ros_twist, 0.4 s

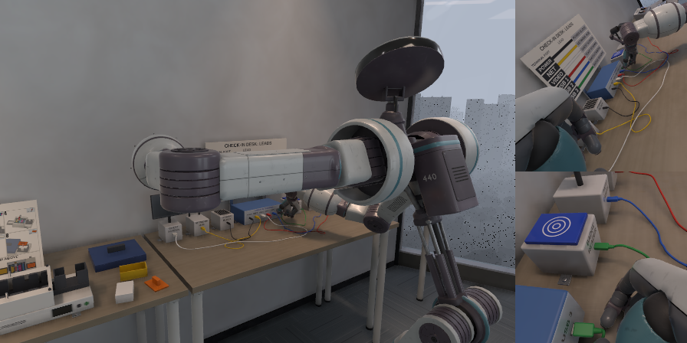R 905 -208 830, 58 29 -76, -4 -92 -39, 6, tips 24 39 133, 26 77 135, 9 55 93. L 595 492 1086, 14 -10 -98, -60 78 -17, 9, tips 24 -38 133, 26 -80 135, 9 -54 93. Base. Camera -509 935 1425, 81 -56 -18, -57 -82 0

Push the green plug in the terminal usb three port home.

right_twist: {linear: {x: 0.002, y: -0.001, z: -0.005}, angular: {x: 0.00, y: 0.00, z: 0.00}}
right_gripper: {position: 0.005}
right_thumb: {thumb_x: -0.001, thumb_y: 0.004, thumb_z: 0.001}
right_index: {index_x: 0.001, index_y: -0.005, index_z: 0.000}
right_middle: {middle_x: 0.000, middle_y: 0.000, middle_z: 0.000}
left_twist: {linear: {x: 0.000, y: 0.000, z: 0.000}, angular: {x: 0.00, y: 0.00, z: 0.00}}
left_gripper: {position: 0.009}
left_thumb: {thumb_x: 0.000, thumb_y: 0.000, thumb_z: 0.000}
left_index: {index_x: 0.000, index_y: 0.000, index_z: 0.000}
left_middle: {middle_x: 0.000, middle_y: 0.000, middle_z: 0.000}
cmd_vel: {linear: {x: 0.000, y: 0.000}, angular: {z: 0.000}}
